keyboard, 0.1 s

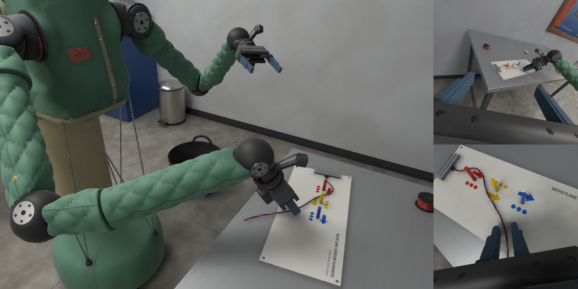R 191 559 641, 53 83 18, 32 0 -95, 20. L 167 349 1117, 41 29 -86, -88 -14 -46, 110. Camera 1382, 0 51 86, 100 0 0

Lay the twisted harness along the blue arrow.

R> a1 f1
